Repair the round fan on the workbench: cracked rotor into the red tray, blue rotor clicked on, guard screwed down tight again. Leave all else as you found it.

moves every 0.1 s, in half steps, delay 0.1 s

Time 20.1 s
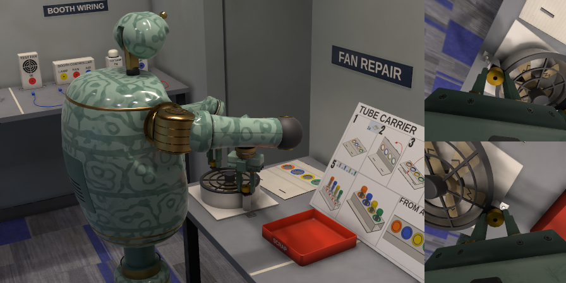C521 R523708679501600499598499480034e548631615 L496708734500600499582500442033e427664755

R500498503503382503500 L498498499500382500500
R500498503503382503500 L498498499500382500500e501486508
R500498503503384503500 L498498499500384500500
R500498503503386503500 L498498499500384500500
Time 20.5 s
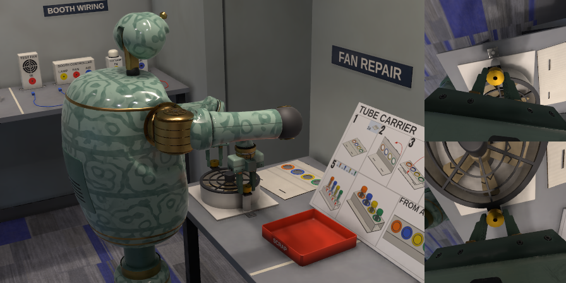C521 R524708679501600499580500560034e548625618 L496708734500600500597500522033e428662757

R500498503502384501500 L498498499500384500500
R499498502500384503500 L498498499500384500500e501490506
R499498502500384503500 L498498499500384500500
R499498502500384503500 L498498499500384500500
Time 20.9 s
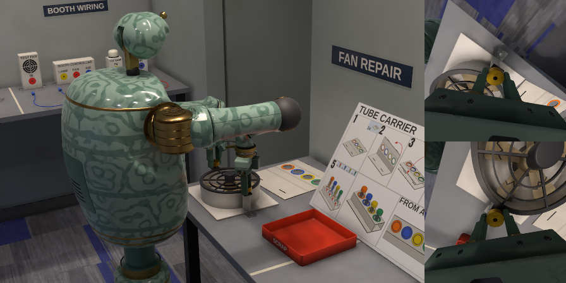C521 R524708679501600500520500598034e547621619 L496708734500600500558500582033e428659758

R499498502500384503500 L498498499500384500500
R499498502500384503500 L498498499501384498500e501490506
R500498503500384503500 L498498499501386498500
R500498503499392502500 L498498499501392498500
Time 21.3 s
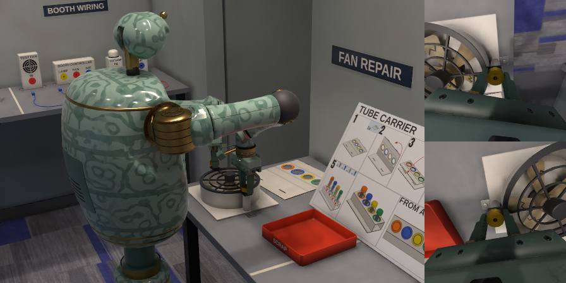C521 R523708679501600500433500574034e546616621 L496708734500600499469500595033e428656760

R502498501499406502500 L498498499500406500500
R502498501499442502500 L498498499500442500500
hold
L498498499501496498500
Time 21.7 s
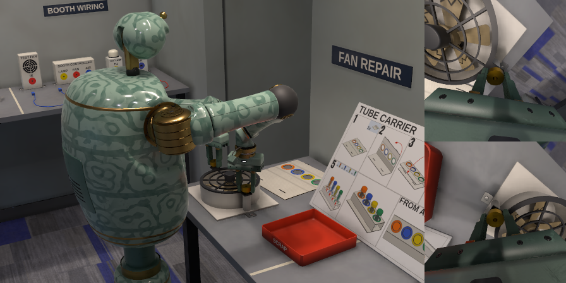C521 R523708679500600500404500529034e545614622 L496708734500600499425500566033e429655761

hold
hold
R502500501499506502513 L498498499500506500514
R502500501499514502500 L498500499500516500500
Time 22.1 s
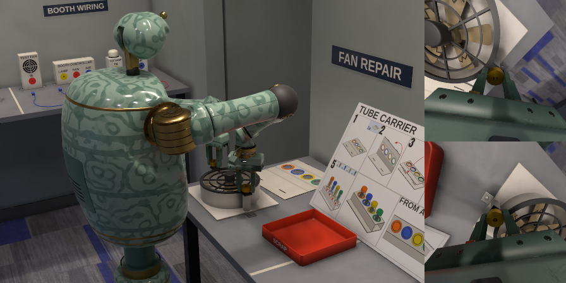C521 R523708679500600500404500528034e545614622 L496708734500600499423500564033e429655761

R500500500499540502500 L498500499501542498500
R498500499499570502500 L498500499501568498500e498512493
R498500499500594500500 L498498499502594501500
R498500499500608500500e506524489 L500498500502608501500
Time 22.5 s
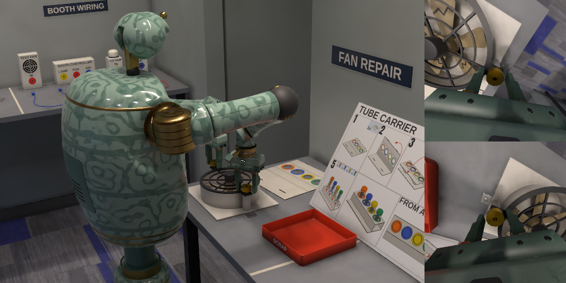C521 R524708679500600500415500553047e546615622 L496708734500600499444501583047e428656760

R498498499500614500500 L500500500500614500500
R498500499499616502500 L500500500500616500500
R500500500500616500500 L500498500500616500500e499516492
R498500499500616500500 L500500500502616501500
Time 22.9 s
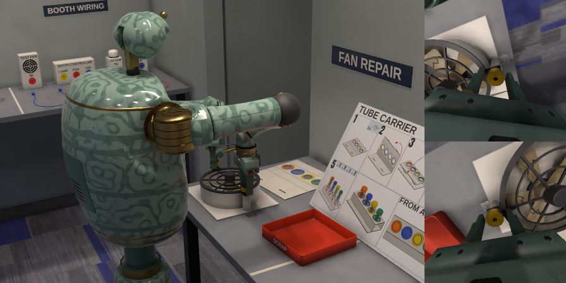C521 R524708679500600500478500598047e547619620 L496708734500600500520500598047e428658759

R498498499500616500500 L498500499502616501500
R498498499500616500500 L500498500500616500500
R500500500500616500500 L500500500500616500500e498516490
R498500499499616502500 L498500499500616500500
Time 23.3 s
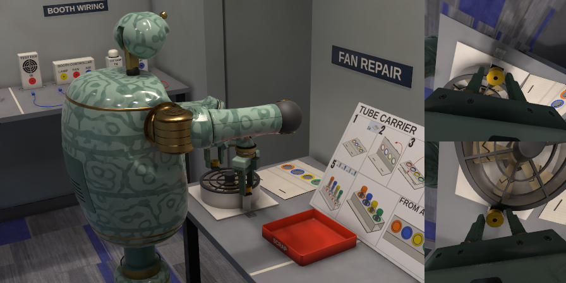C521 R524708679500600500566500575047e548625617 L496708734500600500591500542047e428661757

R500500500500616500500 L498500499500616500500
R500500500500616500500 L500498500500616500500e500514490
R498500499500616500500 L500500500502616501500
R498498499500616500500 L498500499500616500500
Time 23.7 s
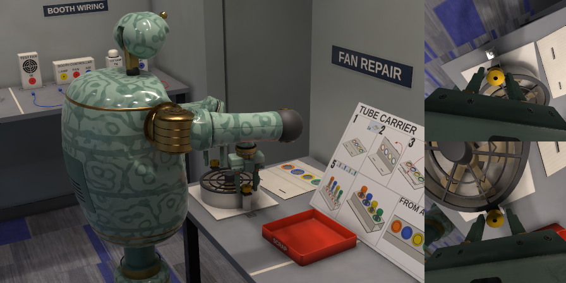C521 R524708679500600500599500512047e548630615 L496708734500600499596500471047e428663756

R498498499500616500500 L500498500500616500500e499516489
R498500499499616502500 L500498500500616500500
R500500500499616502500e495538491 L500500497500616500500
R500500500497616500500 L500500500500616500500
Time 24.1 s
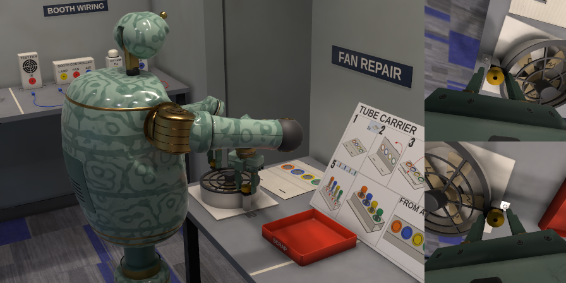C521 R523708679500600500575500434047e548636613 L496708734500600499543500409047e428666754

R498500499498616499500 L500500500500616500500e500518484
R497500500498614499500 L500500500500614500500
R498500499500602500500 L498500499500604500500
R500500500500586500460 L498498499500586500460e500516487
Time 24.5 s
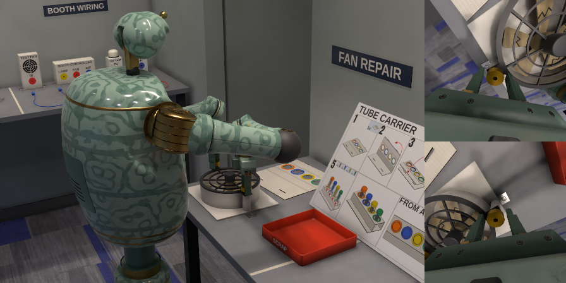C521 R523708679500600500502500400047e546643612 L496708734500600499462499408047e428670751

R500498500500556500460 L498498499500556500460
R500498500500520500460 L498500499500522500467
R499498502500470500490 L498500499500472500500
R499498502501428498490 L500500497500428500500
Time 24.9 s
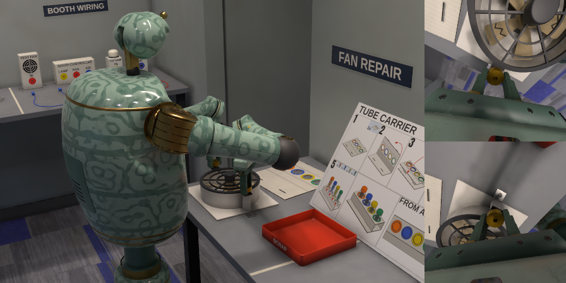C521 R523708679500600500461500408034e545647611 L496708734500600500427500432033e428672749

R499498502501400498490 L498500499500398500500
R499498502503388500500 L498500499501386498500e498486512
R499498502503382500500 L498500499501384498500
R499498502503382500500 L498500499501384498500
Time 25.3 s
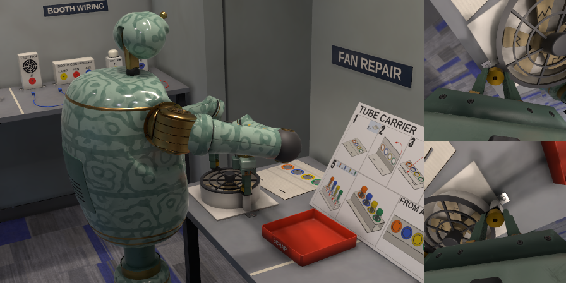C521 R523708679500600499522499403034e547641612 L496708734500600499481499402033e428669752

R499498502503384500500 L498500499501382498500
R499498502503384500500 L498500499501382498500e500488510
R499498502503384500500 L498500499501382498500
R499498502502384501500 L498500499501382498500
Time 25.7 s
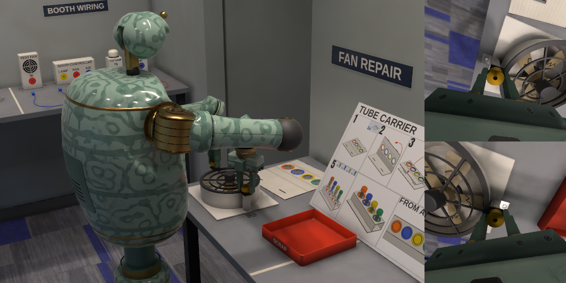C521 R523708679500600499587499452034e548634614 L496708734500600499560500420033e428665754

R499498502503384503500 L498500499501384498500e501486508
R499498502503384503500 L498500499501384498500
R499498502503384503500 L498500499500384500500
R499498502503384503500 L498500499500384500500e502488507
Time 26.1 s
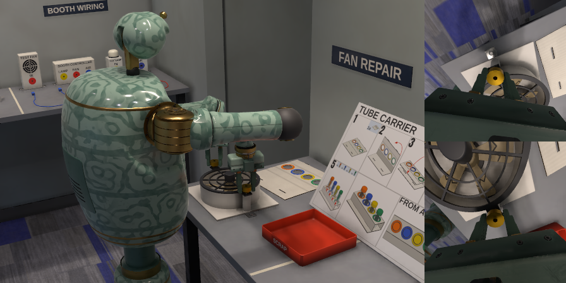C521 R523708679501600499595499532034e548627617 L496708734500600500600500491033e428662756

R499498502502384501500 L498500499501384498500
R499498502502384501500 L498500499500384500500
R499498502500384503500 L498500499500384500500
R499498502500384503500 L498498499500384500500e501492506
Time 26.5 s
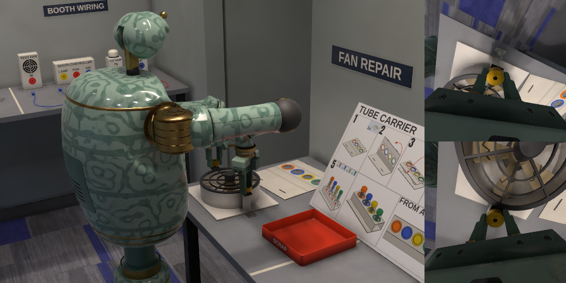C521 R523708679501600500540500592034e547622619 L496708734500600500574500568033e428659758

R499498502500384503500 L498498499500384500500
R499498502500384503500 L498498499500384500500
R500496500500384503500 L498496499500384500500
R500492500500384500500 L498494499501384498500
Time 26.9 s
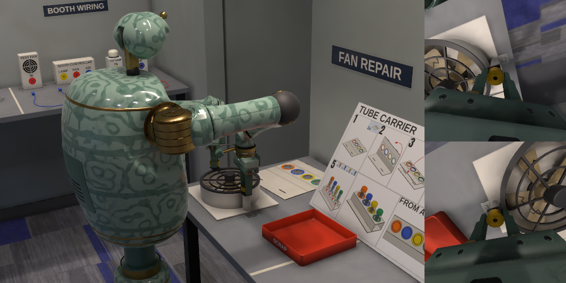C521 R523708679501600500459500591034e546617621 L496708734500600499500501600033e428657760

R500490500500392500500 L498492499501392498500e501488506
R499490502500406500500 L498490499500406500500e500492503
R499490502500442500500 L498490499500442500500
hold
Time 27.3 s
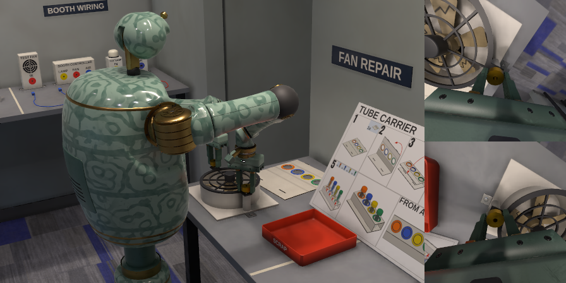C521 R523708679500600500407500537034e545614622 L496707734500600499431500572033e428655761

L498490499500496500500
hold
hold
R500494500499504502513 L498494499501504498514
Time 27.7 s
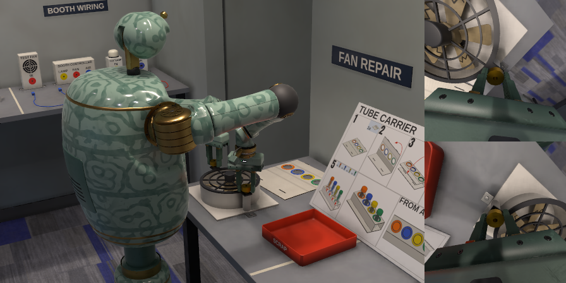C521 R523708679500600500404500528034e545613623 L496707734500600499424500564033e428655761

R500498500500514500500 L497500497501514498500
R498500499499540502500 L497500497500540500500
R498504499499570502500e505522494 L498504499502568501500
R500502500499594502500 L500502500502594501500
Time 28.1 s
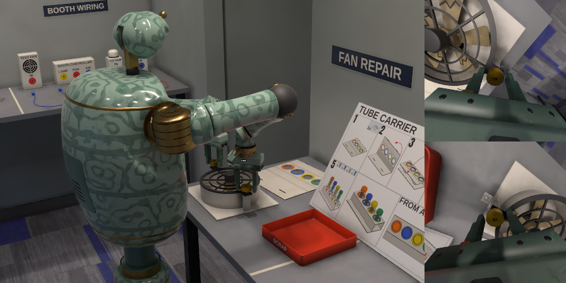C521 R523708679500600500408500540047e545614622 L495707734500600499432501574047e428655761

R500500497500608500500 L500500500502608501500
R498498499500614500500 L500498500500614500500
R498500499500616500500 L498500499500616500500e498516490
R498500499500616500500 L497500500502616501500
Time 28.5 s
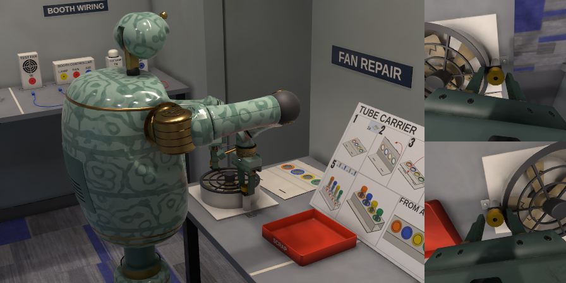C521 R523708679500600500459500591047e547618620 L496707734500600500499500600047e428657760

R500500500500616500500 L500500500502616501500
R498500499499616502500 L500500500500616500500
R498498499499616502500 L500498500500616500500e499516492
R498498499500616500500 L500498500502616501500
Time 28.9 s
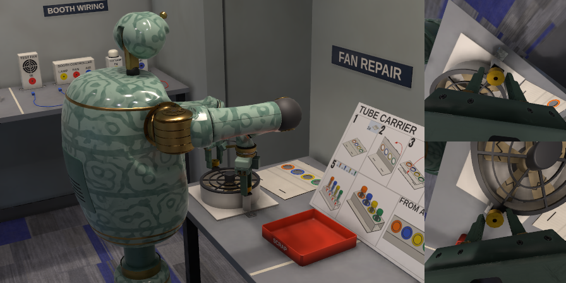C521 R523708679499600500549500587047e548624618 L496708734500600500580500560047e428660758

R500500500500616500500 L498500499502616501500
R500500500500616500500 L500500500500616500500e498514490
R500500500498616499500 L498500499500616500500
R498498499498616499500e499534489 L498498499500616500500
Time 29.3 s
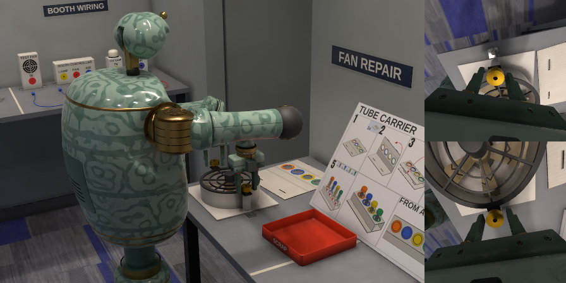C521 R523708679500600500595500532047e548628616 L496708734500600500600500491047e428662757

R498498499500616500500 L498498499500616500500
R498500499500616500500 L500500500502616501500e500518487
R500500500500616500500 L500500500502616501500
R500500500500616500500 L500500500500616500500
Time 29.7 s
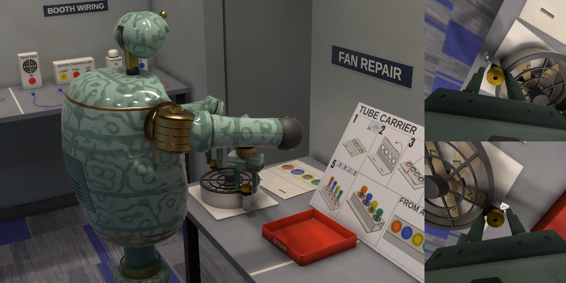C521 R523708679500600500587500451047e548634614 L496708734500600500560500420047e427665755

R500500500500616500500 L500498500500616500500e500518487
R498500499499616502500 L498500499500616500500
R498498499499614502500 L500500497500614500500
R500498500500602500500 L500498500500604500500e501516486
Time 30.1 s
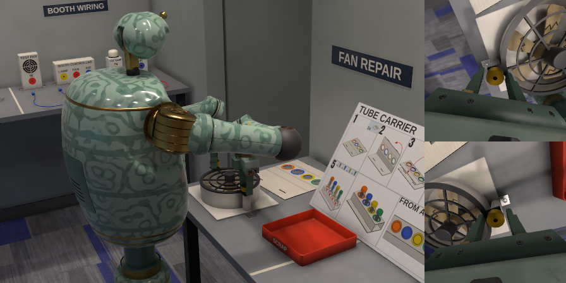C521 R523708679500600500512500401047e546643611 L496708734500600500472500404047e428669751

R500500500498586499460 L500498500500588500460
R500500500500556500460 L500500500500556500460
R499500502500520500465 L498500499500520500460
R499500502500470500500 L498500499500470500490
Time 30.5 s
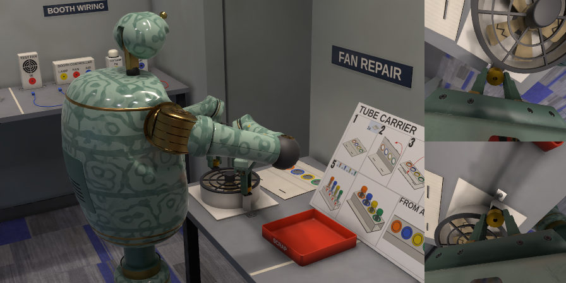C521 R523708679500600500461500408034e545646611 L496707734500600499427500431033e428671750

R499500502501428498500 L498500499500428500490
R499500502501400498500 L498500499500400500490e500486510
R499500502501388498500 L498500499500388500500
R499500502501384498500 L498500499500384500500
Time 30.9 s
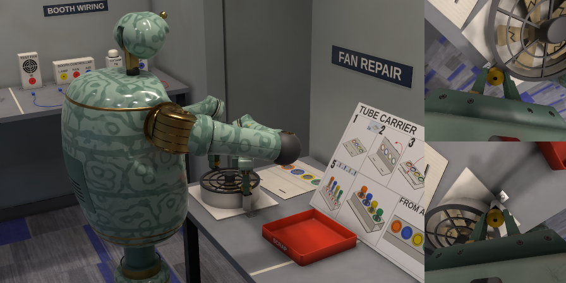C521 R523708679500600500512500401034e547641612 L496707734500600500471500404033e428668752

R499500502503384500500 L498500499500382500500e500486513
R499500502503384500500 L498500499500382500500
R499500502503384500500 L498500499500382500500
R499500502503384500500 L498500499500382500500
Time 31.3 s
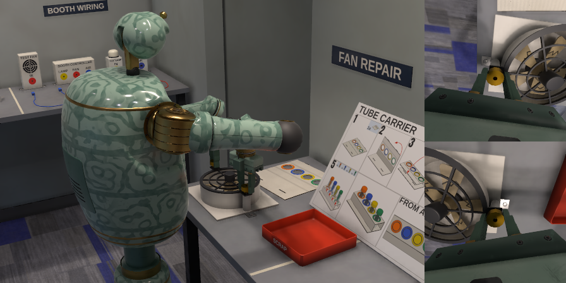C521 R523708679500600499575499434034e548635614 L496707734500600500542500409033e428666754

R499500502503384500500 L498500499500382500500e499488507
R499500502503382503500 L498500499500384500500
R499500502503382503500 L498500499501384498500
R499500502503384503500 L498500499501384498500
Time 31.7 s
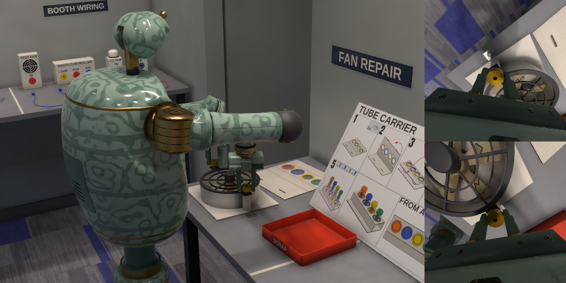C521 R523708679501600499597500522034e548627617 L496707734500600500598500481033e428662757

R499500502503384503500 L498500499501384498500e501490508
R499500502503384503500 L498500499501384498500
R499500502503384503500 L498500499501384498500
R499500502502384501500 L500500497501384498500
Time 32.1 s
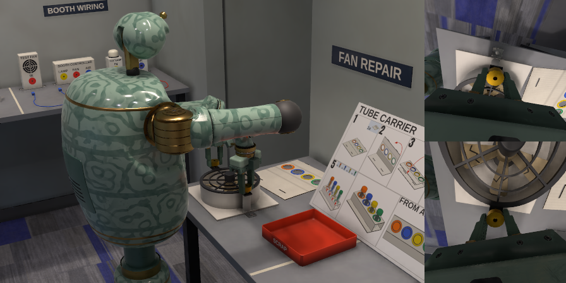C521 R523708679501600499549500587034e547622619 L496707734500600500580501560033e428659759

R499500502500384503500 L498500499501384498500e499492504
R499500502500384503500 L498500499501384498500
R499500502500384503500 L498500499501384498500
R500498500500384503500 L498496499501384498500
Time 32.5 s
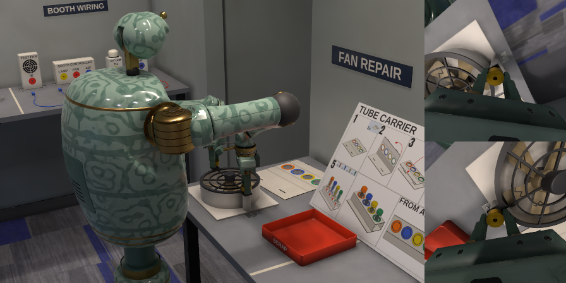C521 R523708679501600500469500595034e546617621 L496707734500600499510501600033e428657760

R500494500500384503500 L498494499501386498500
R500492500500392503500 L498492499501392498500e502490504
R500492500499406502500 L498492499501406498500
R499492502499442502500 L498490499501442498500
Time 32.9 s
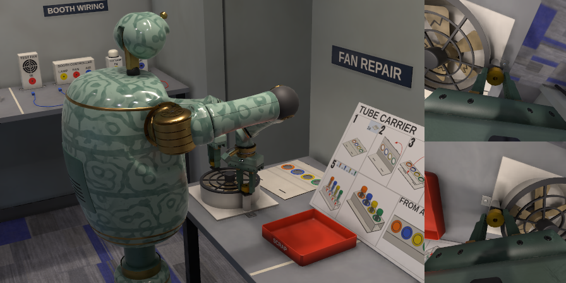C521 R523707679500600500410500544034e545613622 L496707734500600499436500577033e428655761

hold
L498490499501496498500
hold
R500492500500502500513 L498492499500502500514
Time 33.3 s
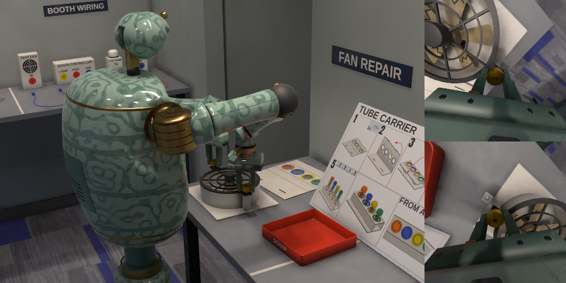C521 R523707679500600500404500528034e545613623 L496707734500600499423500564033e428654761

R500496500500506500500 L498496499500506500500
R500502500499514502500 L498502499503514500500
R498506499499540502500 L500506500503540500500
R500502500500568500500 L502502501500568500500
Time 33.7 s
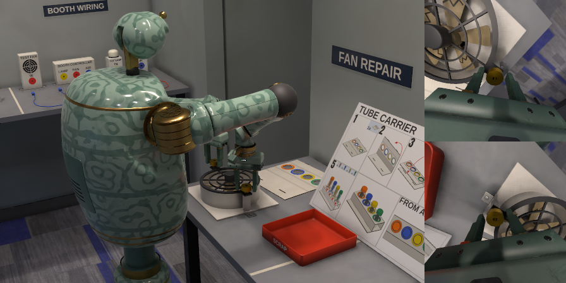C521 R523707679500600500405500532047e545613623 L495707734500600500426500567047e428654761

R500500500500594500500 L500500500500594500500
R498500499500608500500 L498500499500608500500e498514493
R498500499500614500500 L498500499502614501500
R498500499500616500500e508526484 L500498500502616501500
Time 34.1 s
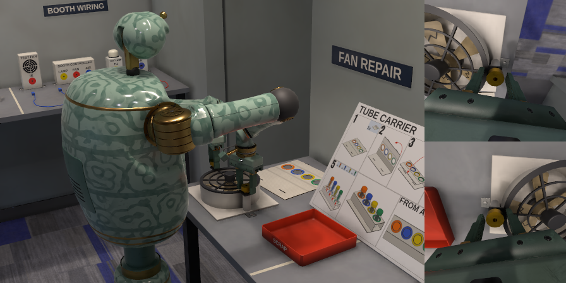C521 R523708679500600500449500586047e546617621 L496707734500600499489501599047e428657760

R498500499502616501500 L500500500500616500500
R498498499500616500500 L500500500500616500500
R500498500500616500500 L500500500502616501500e499516492
R500500500500616500500 L500498500502616501500
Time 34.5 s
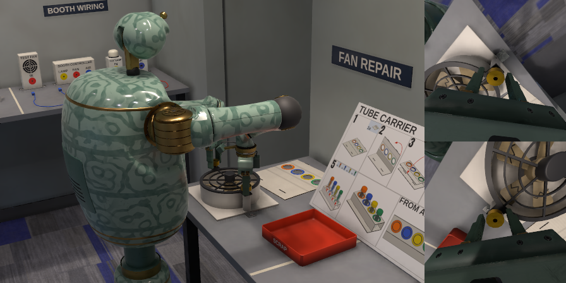C521 R523708679500600500520500598047e547621619 L496708734500600500558500582047e428658759

R498500499499616502500 L500498500500616500500
R498500499500616500500 L498498499500616500500e496514492
R500498500500616500500 L498500499500616500500
R498500499500616500500 L498500499500616500500
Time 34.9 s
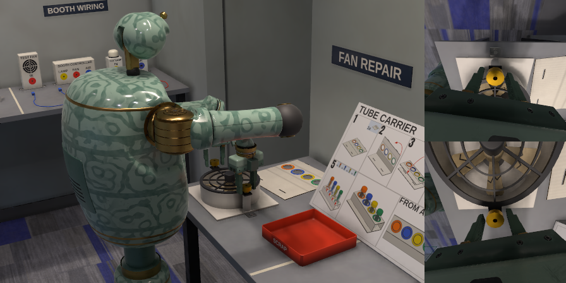C521 R523708679500600500586500551047e548626617 L496707734500600500599500512047e428661757

R500500500500616500500 L500500500502616501500e499516489
R498500499500616500500 L500500500500616500500
R500498500499616502500 L500500500500616500500
R500498500499616502500 L500498500500616500500e499516489
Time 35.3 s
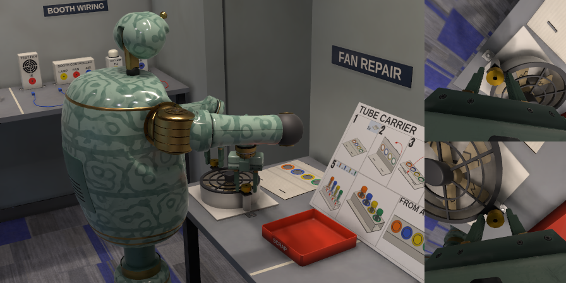C521 R523708679500600500592500461047e548633614 L496708734500600499568500427047e427665755

R500500500498616499500 L498498499500616500500
R498500499498616499500 L498500499500616500500
R498500499500616500500 L500500500500616500500e500516487
R498500499500614500500 L500500500500614500500
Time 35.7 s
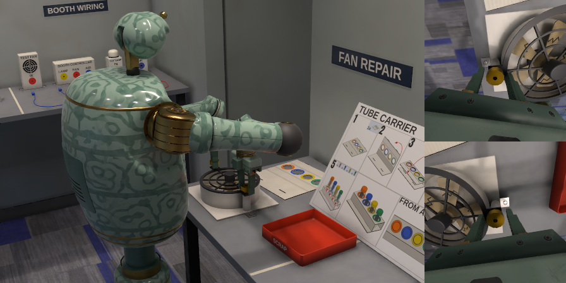C521 R523708679500600500542500409047e547638613 L496707734500600499502499400047e427667753

R498500499500602500500 L500500497500604500500
R500500500499586502460 L498500499501586498460e500516487
R500500500499556502460 L500498500501556498460
R500498500500520500465 L498498499500522500466
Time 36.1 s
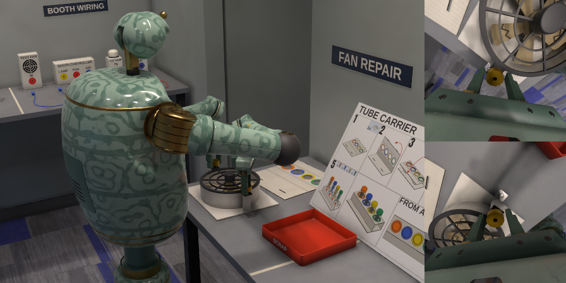C521 R523708679500600500471500404035e546644611 L496708734500600500435500424034e428670750

R500498500500470500500 L498498499500472500500
R500498500500428500500 L498498499500428500500
R500498500501400498500 L498498499500400500500e500486510
R500498500501388498500 L498498499500388500500
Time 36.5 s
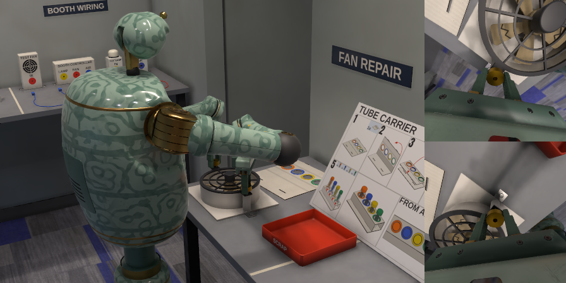C521 R523708679500600500492500400034e547641612 L496708734500600499453500412033e428669752

R500498500501384498500 L498498499500384500500
R499498502501384498500e504474508 L498498499500384500500
R499498502501384498500 L500498500501384498500
R500498500503384500500 L500498500500384500500e501488508
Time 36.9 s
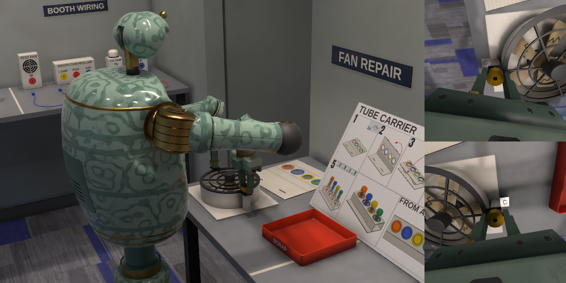C521 R523708679500600499568499427034e547635614 L496708734500600500533500406033e427665754

R500498500503384500500 L498498499500384500500
R499500502502384501500 L498498499500384500500
R499500502500384500500 L500498500500384500500
R499498502501384498500 L498498499498384499500e501490508
